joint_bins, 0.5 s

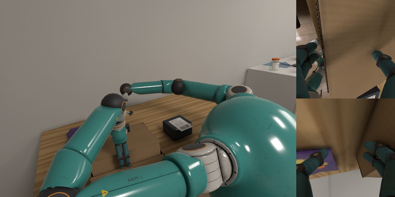R joints 118 35 -69 62 103 -66 -101, 654 81 855, 11 53 -84, -88 44 16, 67, tips 0 -42 146, 12 42 147, -12 42 147. L joints 99 98 -39 135 -72 87 34, 407 235 927, 22 -15 -96, 81 -53 27, 105, tips 0 61 146, 12 -61 146, -12 -61 147. Torso joints 323. Base. Camera -27 561 1362, 59 -71 -39, -79 -61 -9

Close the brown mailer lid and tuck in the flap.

128 128 128 128 128 128 128 135 128 128 128 128 127 127 128 128 128 138 113 124 117 136 156 132 212 128 128 128 128 128 128 128 128 128 128 128 128 128
